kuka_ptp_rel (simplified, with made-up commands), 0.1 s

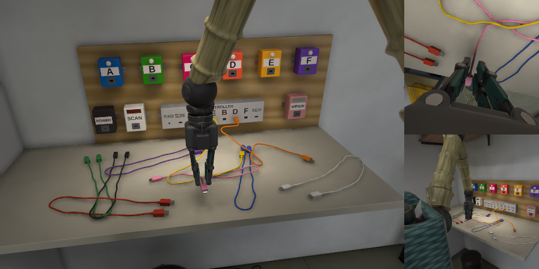R joints 160 26 -43 120 1 -34 -149, 433 -615 80, -1 14 -99, -99 -15 -1, 16. Torso joints 610. Base. Camera 386 39 527, 6 -89 -44, -100 -6 -3

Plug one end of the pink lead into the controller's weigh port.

PTP_REL {A1 0.37, A2 -0.13, A3 -2.48, A4 -0.06, A5 3.47, A6 0.35, A7 3.23}
GRIP(0.0)
